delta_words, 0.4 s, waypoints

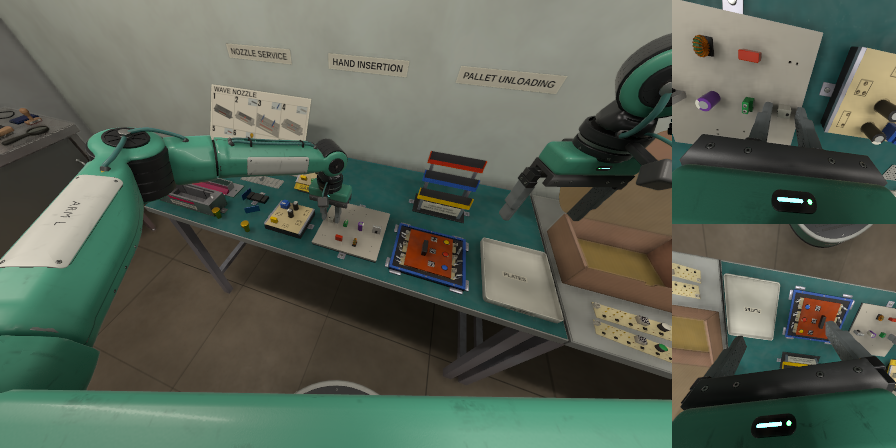R 356 293 291, 0 100 0, -100 0 1, 110. L -16 532 508, 0 100 0, -94 0 34, 32. Camera 564, 0 74 67, 100 0 0

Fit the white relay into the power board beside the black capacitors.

R right 0 tipaway 0 L down 3 tipaway 0
